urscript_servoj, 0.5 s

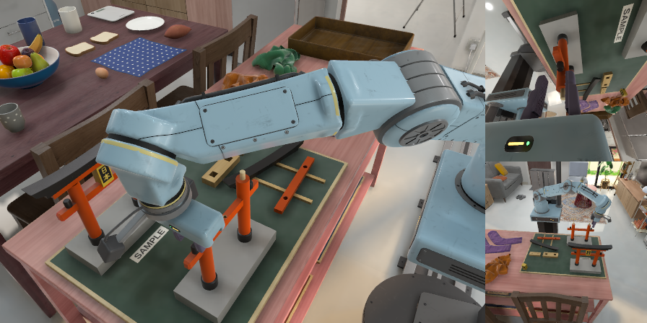R joints -59 62 -26 39 -18 108 99, 498 513 217, 0 -15 -99, 100 -1 0, 30. Torso joints 540. Base. Camera 232 748 660, 41 -63 -66, -85 -52 -3
servoj([-1.0261, 1.0766, -0.4597, 0.6803, -0.3079, 1.8800, 1.7319])
rq_move(150)
set_torso([0.540])
set_base([0.000, 0.000, 0.0000])

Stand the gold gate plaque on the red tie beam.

servoj([-0.9393, 0.8893, -0.4365, 0.9166, -0.1809, 1.6807, 1.7198])
rq_move(134)
